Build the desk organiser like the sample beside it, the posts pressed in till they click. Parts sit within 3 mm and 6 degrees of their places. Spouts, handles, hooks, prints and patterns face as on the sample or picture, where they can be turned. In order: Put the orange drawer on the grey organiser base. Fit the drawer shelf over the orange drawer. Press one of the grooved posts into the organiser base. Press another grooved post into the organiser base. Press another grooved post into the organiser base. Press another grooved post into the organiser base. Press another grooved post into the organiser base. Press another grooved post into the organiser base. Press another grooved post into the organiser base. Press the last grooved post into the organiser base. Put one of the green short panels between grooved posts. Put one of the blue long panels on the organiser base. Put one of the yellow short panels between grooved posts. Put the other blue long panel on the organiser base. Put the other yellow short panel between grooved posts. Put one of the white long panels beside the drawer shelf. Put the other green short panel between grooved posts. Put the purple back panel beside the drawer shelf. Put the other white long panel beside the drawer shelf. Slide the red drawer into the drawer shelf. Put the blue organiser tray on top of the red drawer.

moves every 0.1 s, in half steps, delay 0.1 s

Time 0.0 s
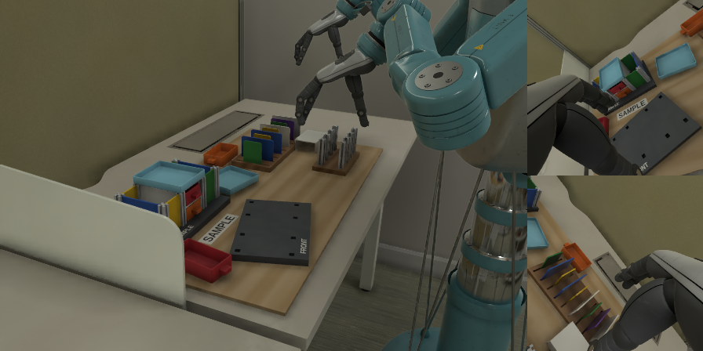C524 R538559582500600500401500516096t515488623i521606624m504606625e614558591 L532565472500600500599500484096t515512623i521394624m504394625e556537397

hold
R500496506500496500500 L499498488500502500500
R502492514500488500500 L498494469500504500500
R502484524500480500500 L497488449500508500500
R504480530500474500500 L494484431500512500500
R507474535500470500500 L494480417500516500500
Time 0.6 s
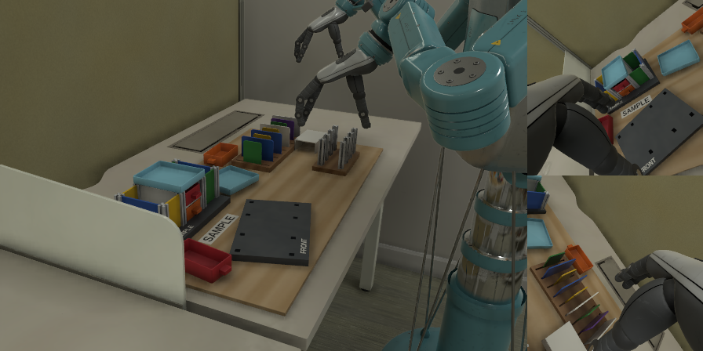C524 R538556587500600500400500503096t515488623i521606624m504606625e615555595 L531563462500600500598500479096t515512623i521394624m504394625e561532385

R510470537500464500500 L495476406500516500500
R514466536500462500500e516456550 L498472401500518500500
R515464533500462500500e516452550 L500470401500520500500
R519462530500462500500e516452545 L502468402499522498500
R522464527500462500500e515452541 L507464403499522498500
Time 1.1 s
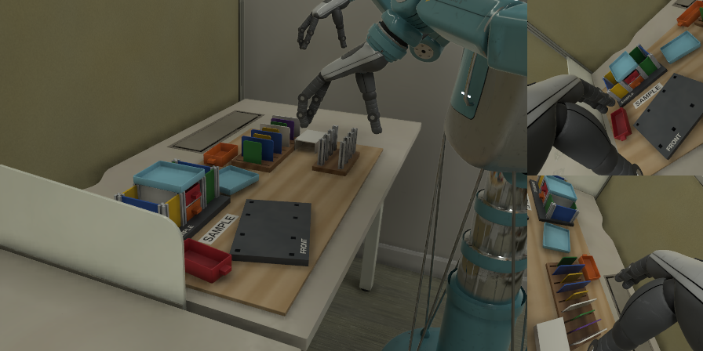C524 R541548595500600500404500473096t515488623i521606624m504606625e618547604 L531556439500600500593500464096t515512623i521394624m504394625e578514364

R525462522500462500500e514456536 L511458404500524500500
R528460519500462500500e516452535 L519454408500526500500
R527464515500466500500e514454529 L522454420500526500500
R525470510500470500500e513460524 L522458436500522500500e578438504
R521476507499478498500e512468520 L519466455500518500500
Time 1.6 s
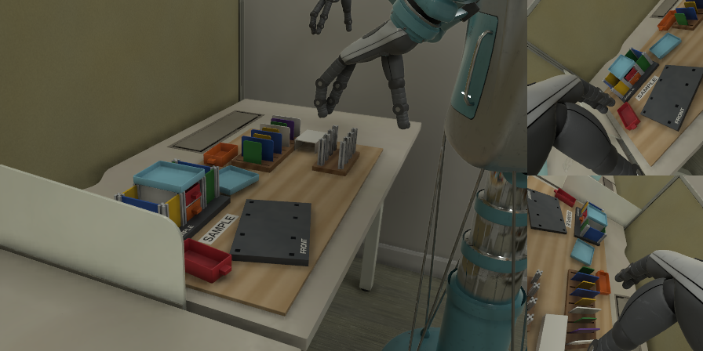C524 R548538600499600500418500443096t515488623i521606624m504606625e621534614 L535545416500600499583500444096t515512623i521394624m504394625e606485355

R514484505499484498500e510472516 L515476471502514499500
R507490502e509480510 L510486485
R504496499500496500500 L505494495499504498500
L502500499
hold
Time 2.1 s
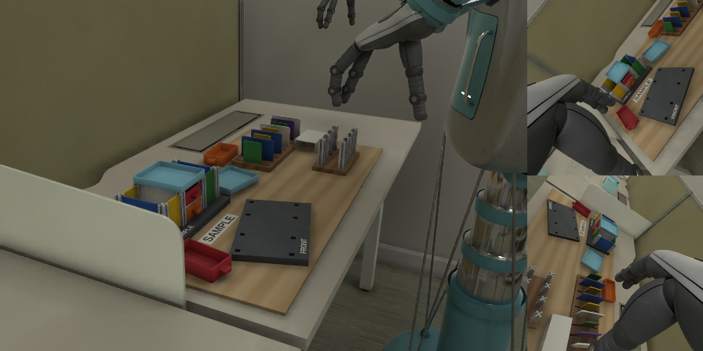C524 R551535601500600500425500434096t515488623i521606624m504606625e624528617 L538540411500600500578500437096t515512623i521394624m504394625e615480356

R498500501
R498506501 L500506500
R498520501e505510505 L500520500e499504504
R498536501e511522509 L500536500e498514507
R500550500e510534508 L499548502e496522507
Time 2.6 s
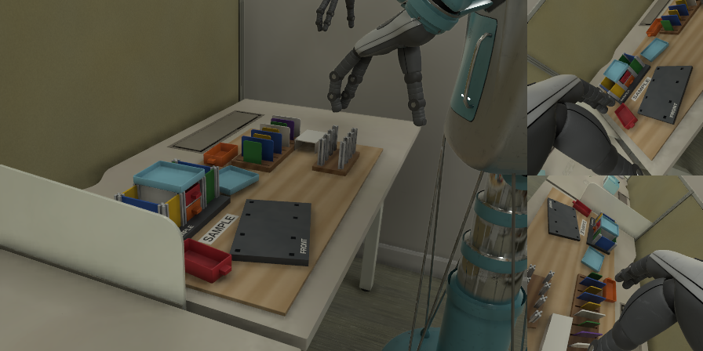C524 R551539601500600500425500434096t515488623i521606624m504606625e625531618 L538545411500600500577500437096t515512623i521394624m504394625e614481357

R500550500e508538506 L498550501e496524507
R500550500e505540505 L500548500e498528507
R500544500e503540503 L500544500e500530506
R500540500e501536504 L500540500e500530506
R502534499e501534504 L500536500e504528507
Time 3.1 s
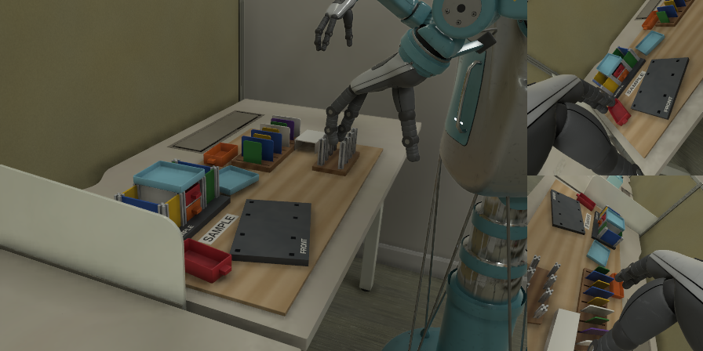C524 R550551601500600500425500434096t515488623i521606624m504606625e626539619 L538556411500600500577500437096t515512623i521394624m504394625e614487358

R502524499e498530507 L502524499e508526508
Re499514504
hold
hold
R500502500
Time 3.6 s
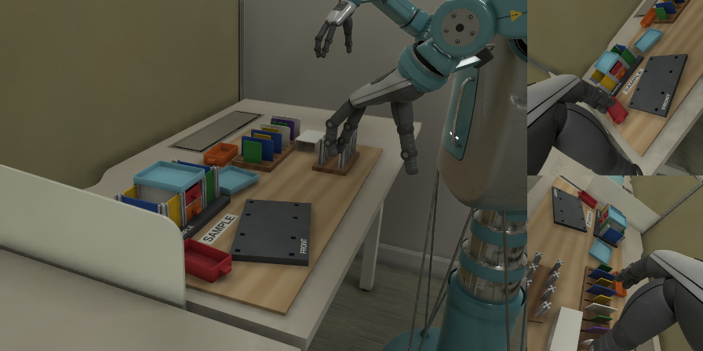C524 R551554601500600500425500434096t515488623i521606624m504606625e626544620 L538560411500600500578500437096t515512623i521394624m504394625e615492360

hold
B501501502
B506509513
R500500500 B514520530
B521532547
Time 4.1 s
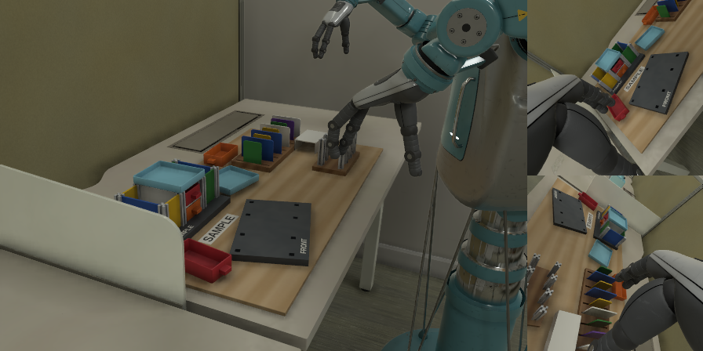C524 R546555597500600500426499432096t515488623i521606624m504606625e623544619 L539560407500600499579500439096t515512623i521394624m504394625e615492358

B525539557
B525541560
B523537555
B519529544
B512518528
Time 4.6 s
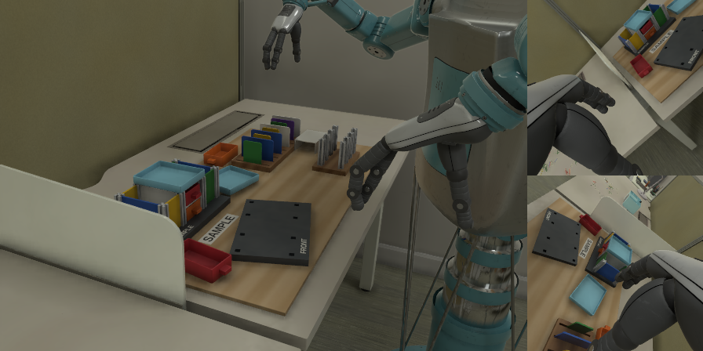C524 R510554557500600500442500419096t515488623i521606624m504606625e582544596 L542561369500600500590500457096t515512623i521394624m504394625e627492339

hold
hold
hold
hold
hold
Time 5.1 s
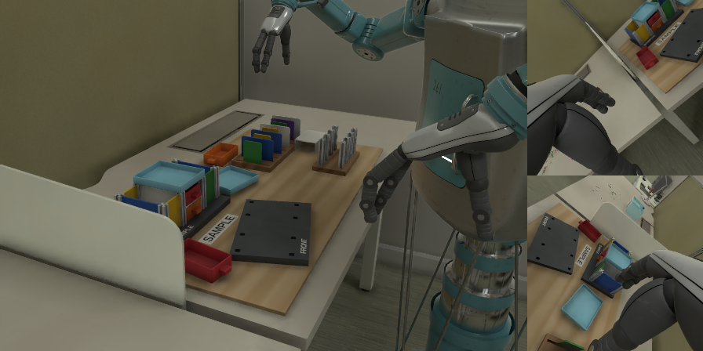C524 R506555551500600500445500417096t515488623i521606624m504606625e574544589 L543560364500600500591500459096t515512623i521394624m504394625e631492335

hold
hold
hold
hold
E496498
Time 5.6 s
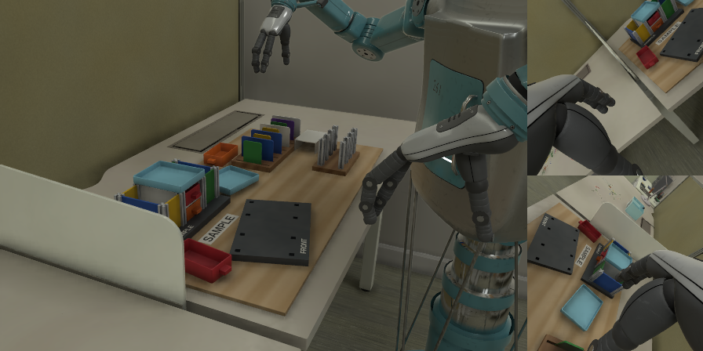C524 R505555551500600500445500417096t515488623i521606624m504606625e573544589 L543560364500600500591500459096t515512623i521394624m504394625e631492335

E476491
E445481
E414470
E396463
E397463
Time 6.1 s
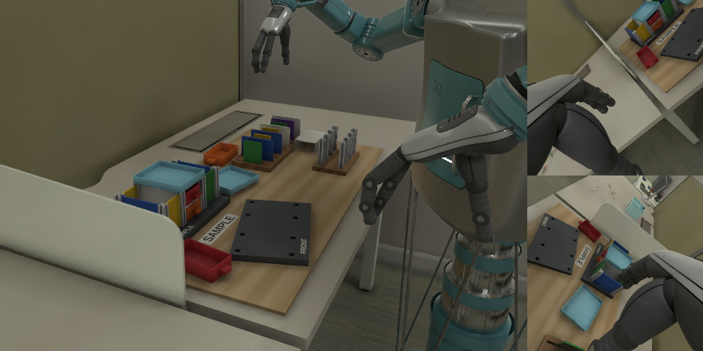C524 R505555551500600500445500417096t515488623i521606624m504606625e573544589 L543560364500600500591500459096t515512623i521394624m504394625e631492335

E417470
hold
hold
hold
hold
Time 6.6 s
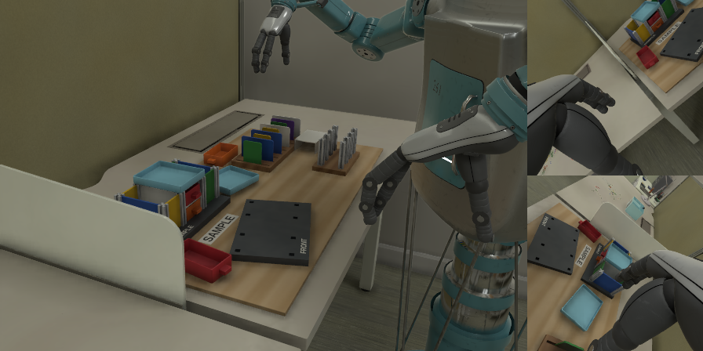C524 R505555551500600500445500417096t515488623i521606624m504606625e573544589 L543560364500600500591500459096t515512623i521394624m504394625e631492335

hold
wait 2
R493500504500508500500t500504501i500497501m500496500
R486500507502516499500t500509501i500491501m500491500
R479500512502522499500t500511501i500489501m500488500
R473500514502528499500t500512500i500488500m500488500
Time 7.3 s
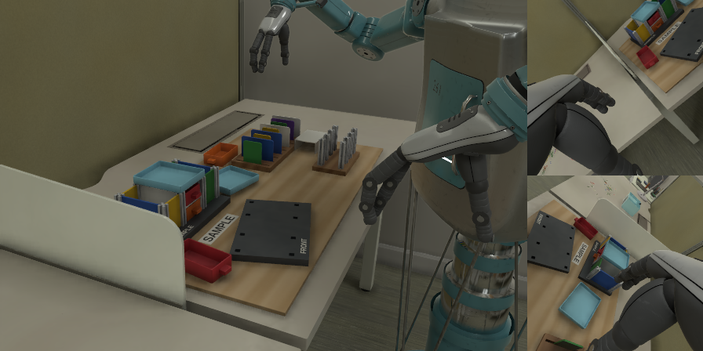C524 R504555552500600501440501420095t515492624i521602625m504602625e573544589 L543560364500600500591500459096t515512623i521394624m504394625e631492335

R470500516502534499500t500506501i500498500m500499500
R466500518503538498500t500519500i500489501m500494500
R465498519502538496500t500502500i500499500m500499500
R465500519501538497500t501515499i500490500m500493500
R465500519502538499500t500493499i500502499m500499500
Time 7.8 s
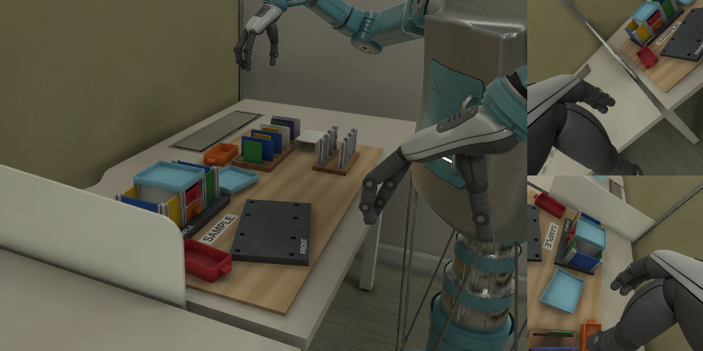C524 R496555556503600502419504442063t515511625i521587626m504591625e572540590 L543560364500600500591500459096t515512623i521394624m504394625e631492335

R465500519502538499500
R465500519502538499500
R465502519501538497500t500496500i500502500
R465506519501538497500
R462512519501538497500
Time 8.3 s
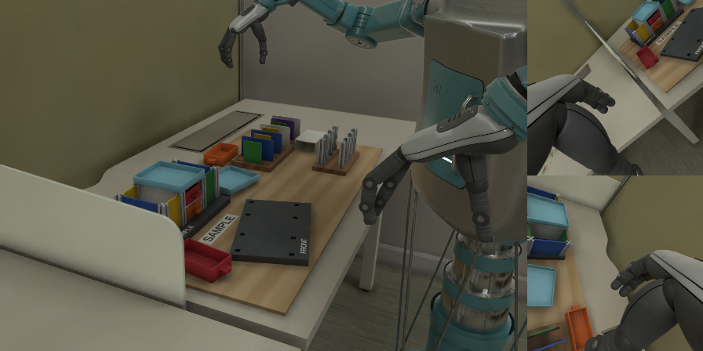C524 R487555561506600501404506473070t515504624i521589625m504590625e567537590 L543560364500600500591500459096t515512623i521394624m504394625e631492335

R464522517501538497500
R465532519501540497500
R466548521501538497500
R465564519501538497500
R468582517501534497500
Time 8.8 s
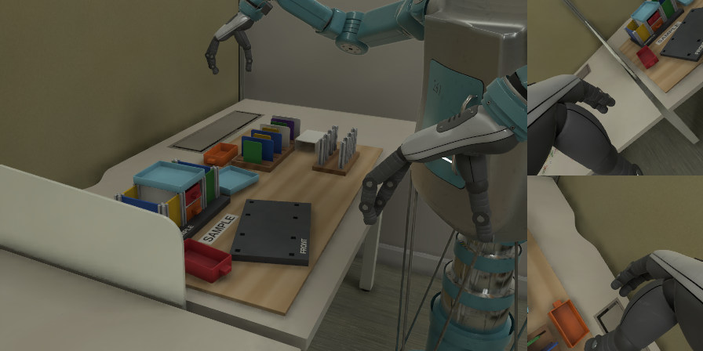C524 R477564567510599498401510512071t515504624i521590625m504590625e559542584 L543560364500600500591500459096t515512623i521394624m504394625e631492335

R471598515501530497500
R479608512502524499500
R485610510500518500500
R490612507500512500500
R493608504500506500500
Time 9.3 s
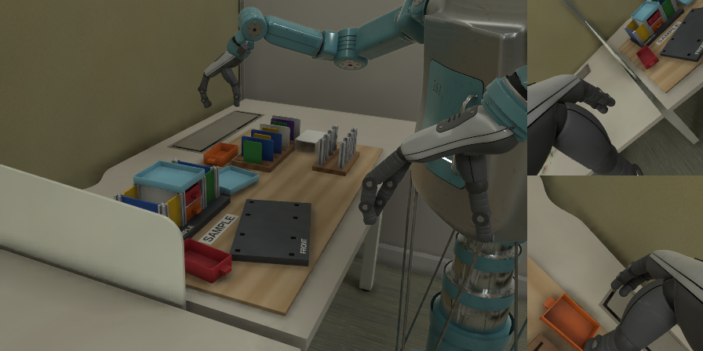C524 R471590570511599495407512534071t515504624i521590625m504590625e558553579 L543560364500600500591500459096t515512623i521394624m504394625e631492335

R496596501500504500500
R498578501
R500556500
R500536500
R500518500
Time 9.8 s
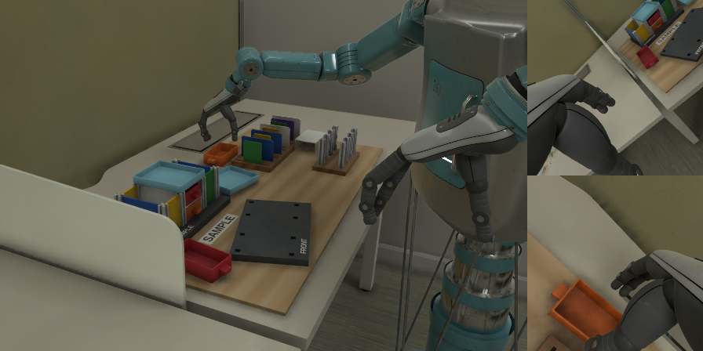C524 R470610570512599495408513536071t515504624i521590625m504590625e559559575 L543560364500600500591500459096t515512623i521394624m504394625e631492335

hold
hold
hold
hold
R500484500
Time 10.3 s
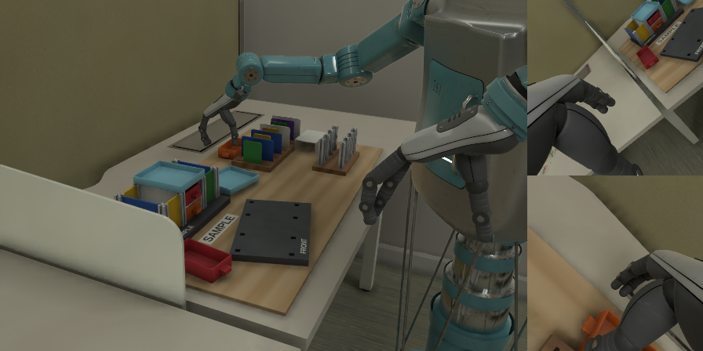C524 R470613570511599495408512536071t515504624i521590625m504590625e559560574 L543560364500600500591500459096t515512623i521394624m504394625e631492335

R501468502
R507454510
R516452520
R530474537500502500500
R539504551
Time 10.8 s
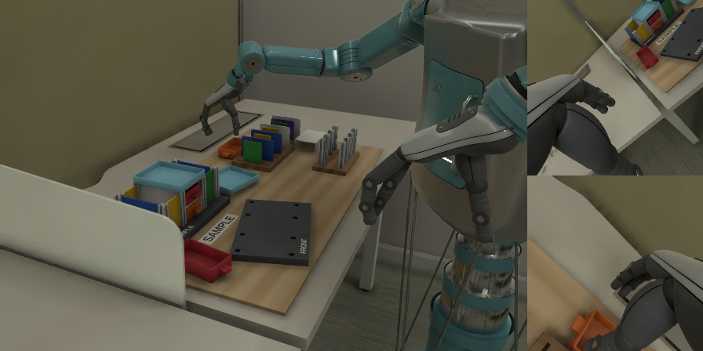C524 R471604572511599495408512536071t515504624i521590625m504590625e561557578 L543560364500600500591500459096t515512623i521394624m504394625e631492335

R531530542
R517544525
R507542510502500499500
R502528503
R502514499
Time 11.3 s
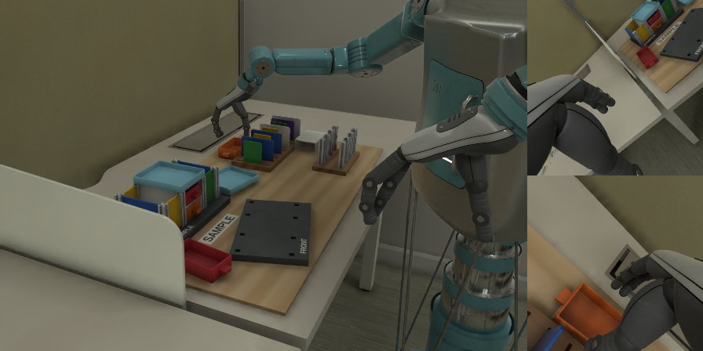C524 R478611581511599495408512537071t515504624i521590625m504590625e567556581 L543560364500600500591500459096t515512623i521394624m504394625e631492335

R502506499
hold
hold
R504510507
R508518512498500501500
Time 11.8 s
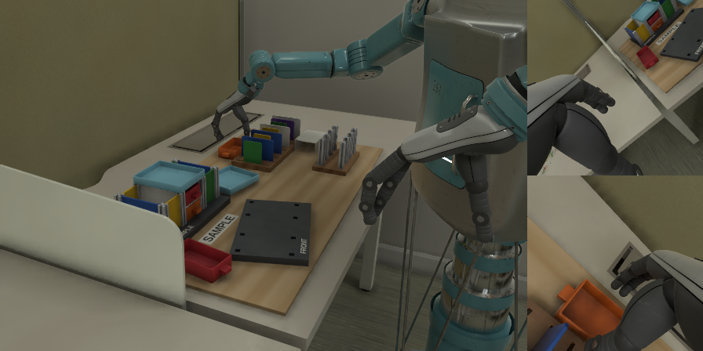C524 R478613581511599496408512537071t515504624i521590625m504590625e568557581 L543560364500600500591500459096t515512623i521394624m504394625e631492335

R507522510
R502520503
R500522500
R498520501
R500516500
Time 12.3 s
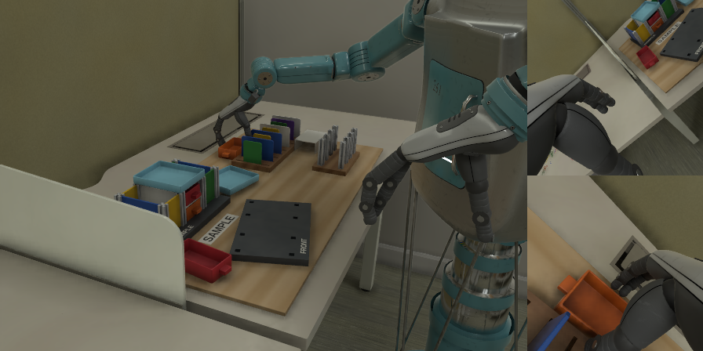C524 R479618582511599495408512537071t515504624i521590625m504590625e569558580 L543560364500600500591500459096t515512623i521394624m504394625e631492335

R499512498
hold
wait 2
R501500502
Rt500503500i500498500m500497500
Rt500506500i500495500m500495500
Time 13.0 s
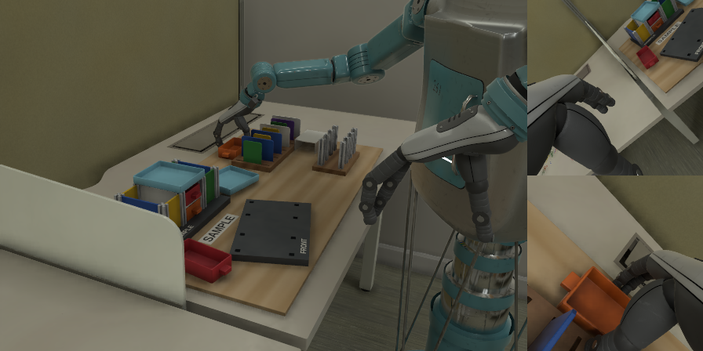C524 R479621582511599495408512537071t515504624i521590625m504590625e568559579 L543560364500600500591500459096t515512623i521394624m504394625e631492335

Rm500495500
Rt500505500i500495500m500495500
Rt500505500i500495500m500495500
Rt500505500i500495500m500495500
Rt500505500i500495500m500495500
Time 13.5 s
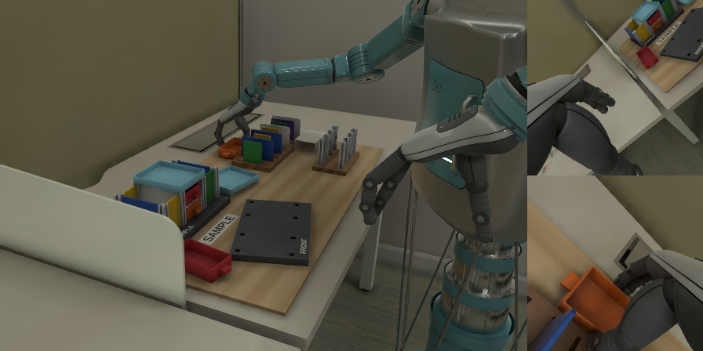C524 R479620582511599495408512537058t515509624i521582625m504582625e568559579 L543560364500600500591500459096t515512623i521394624m504394625e631492335

Rt500501500i500499500m500499500
Rt500508500i500497500m500499500
Rt500514499i500493499m500497499
Rt501518499i500491499m500495499
hold
Rt501518498i500490499m500494499
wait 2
R500480500
R500458500
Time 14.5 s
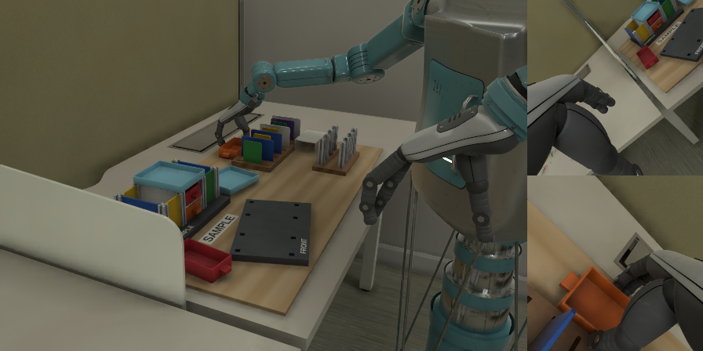C524 R479620582511599495408512537054t515511624i521580625m504581625e568559580 L543560364500600500591500459096t515512623i521394624m504394625e631492335

R498432501
R501416497
R502406489500496500500
R505410475500488500500
R510434450500476500500
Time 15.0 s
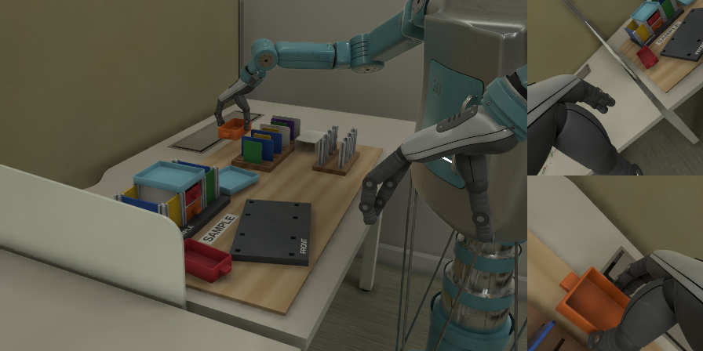C524 R479603582511599495408512536054t515511624i521580625m504581625e569552584 L543560364500600500591500459096t515512623i521394624m504394625e631492335

R515464427500466500500e505480511
R519484417499462498500
R519490414499460498500
R519492414500460500500
R519496414500460500500
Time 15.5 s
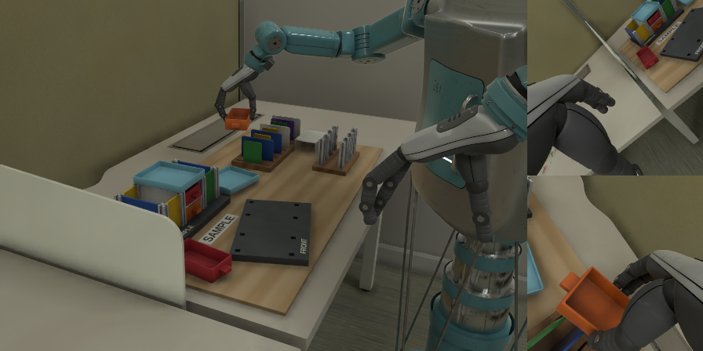C524 R483593564512599499401512508054t515511624i521580625m504581625e570548587 L543560364500600500591500459096t515512623i521394624m504394625e631492335

R518496416499462498500
R517496414499462498500
R519498414500460500500
R519498414498460501500
R519498414497462499500
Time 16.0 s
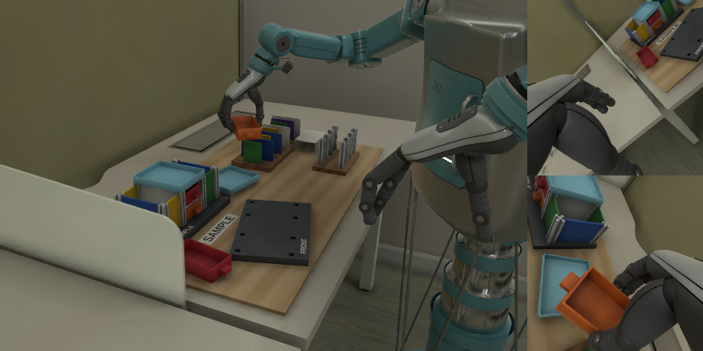C524 R489592539511599504406512469054t515511624i521580625m504581625e566552583 L543560364500600500591500459096t515512623i521394624m504394625e631492335

R518500416499462498500
R518500416500460500500
R519502414500460500500
R519502414500460500500
R519504414500462500500
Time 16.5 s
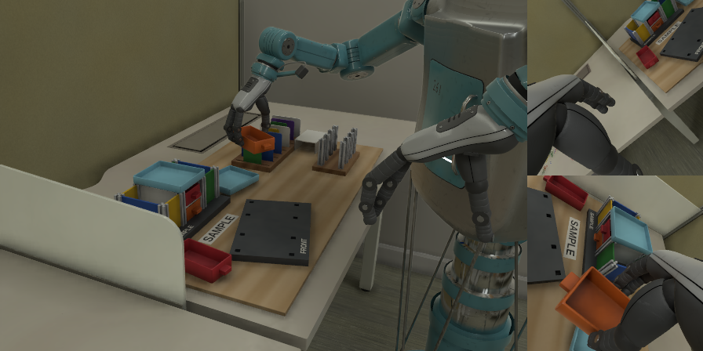C524 R493592519510599508420512441054t515511624i521580625m504581625e560557577 L543560364500600500591500459096t515512623i521394624m504394625e631492335

R518506416500462500500
R518508416499460498500
R519512414499460498500
R519516414500462500500
R520520416500462500500
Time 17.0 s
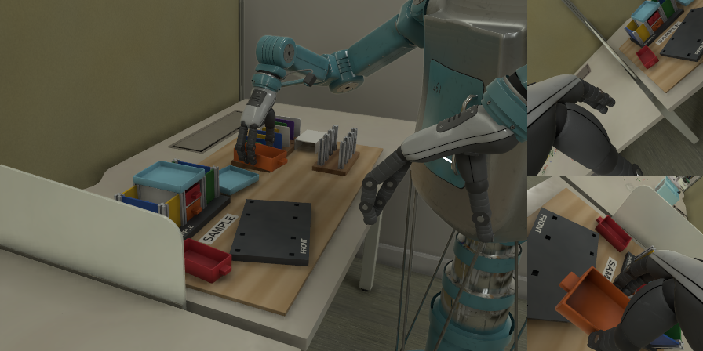C524 R499594494506599511450513414054t515511624i521580625m504581625e548564562 L543560364500600500591500459096t515512623i521394624m504394625e631492335

R519526417498460501500
R519538417498460501500
R517550418500464500500
R515558437500472500500
R510560457500480500500
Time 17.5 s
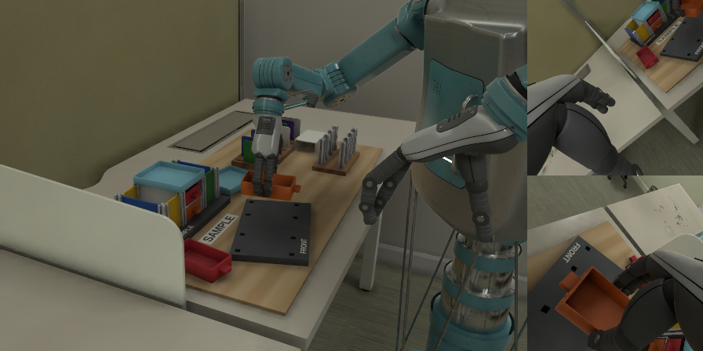C524 R503602474502599513479513403054t515511624i521580625m504581625e543568549 L543560364500600500591500459096t515512623i521394624m504394625e631492335

R505550479
R502536492498496501500
R501520497
hold
hold
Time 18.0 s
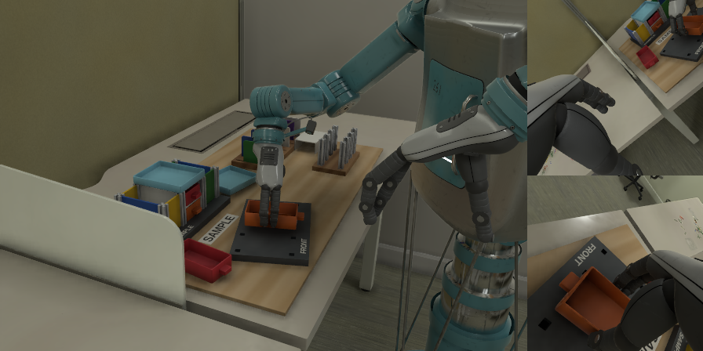C524 R504614468501599512489512401054t515511624i521580625m504581625e544571544 L543560364500600500591500459096t515512623i521394624m504394625e631492335

hold
hold
R502506503497500499500
R502510506
R501510504497500499500
R500508500
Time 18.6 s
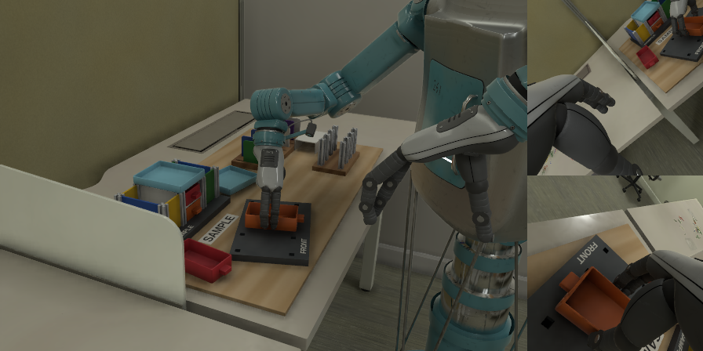C524 R504615469501599511489511401054t515511624i521580625m504581625e545572545 L543560364500600500591500459096t515512623i521394624m504394625e631492335

hold
R500500500t502517498i499489499
R500500500
R500502500
R500504500
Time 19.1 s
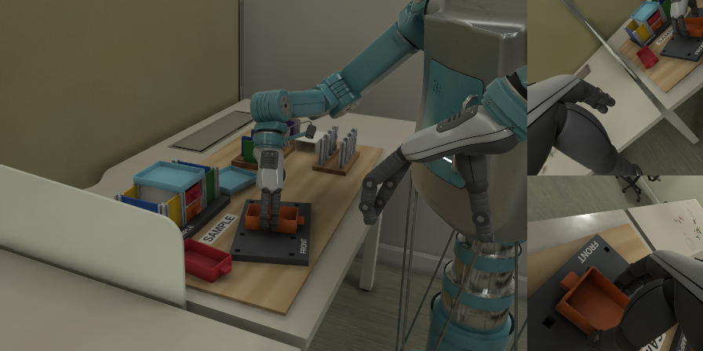C524 R504616469501599510489510401054t516511624i521580625m504581625e546572545 L543560364500600500591500459096t515512623i521394624m504394625e631492335

hold
R500502500
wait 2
Rt500513499i500492499m500495499
Rt500504500i500497500m500498500
Rt500499500i500501500m500501500
Rt500499500i500501500
Rt500498500i500502500m500502500
Rt500498500i500502500m500503500
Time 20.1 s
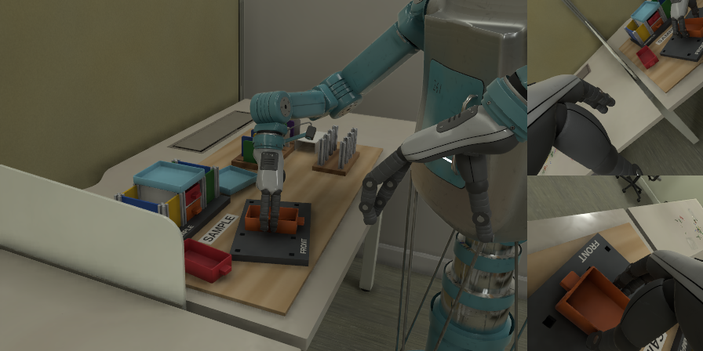C524 R504617469501599510489510401059t516509624i521583626m504583626e546572545 L543560364500600500591500459096t515512623i521394624m504394625e631492335

Rt500495500i500506500m500506500
Rt500491500i500511500m500511500
hold
Rt499495500
hold
hold
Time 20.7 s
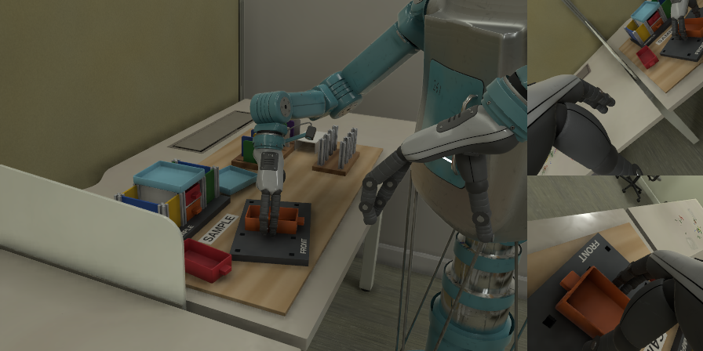C524 R504617469501599510489510401079t515499625i521594626m504594626e546572545 L543560364500600500591500459096t515512623i521394624m504394625e631492335

R500496500
R500480500
R501460502
R505442514500496500500
R507434532499492498500
R514438560498484497500
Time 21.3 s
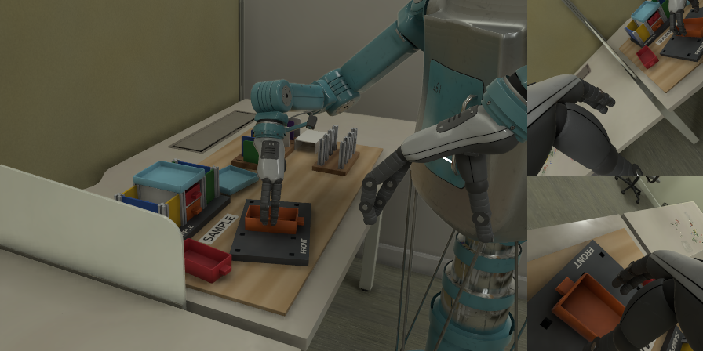C524 R505607471501599510491510401079t515499625i521594626m504594626e544569549 L543560364500600500591500459096t515512623i521394624m504394625e631492335

R520450583498476494500
R523466598498472494500
R524476602499472491500
R526484606499470491500
R526486606500470493500
